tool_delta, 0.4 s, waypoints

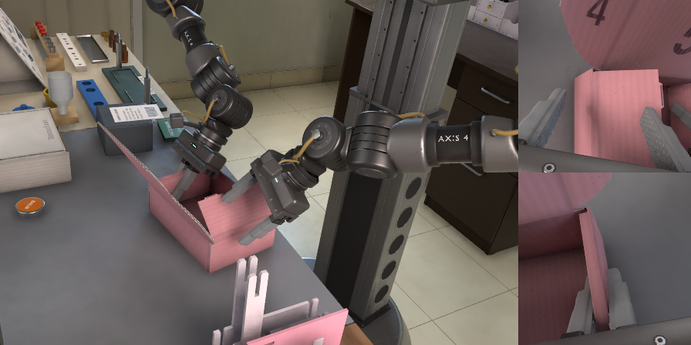R -111 641 920, -48 80 -36, -62 -2 78, 9. L 21 560 747, -64 76 2, -39 -35 85, 76. Base. Camera 668, 5 53 85, 99 -10 0

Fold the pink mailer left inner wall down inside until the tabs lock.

R500499501499500499491 L480499535500501500479 B500500500
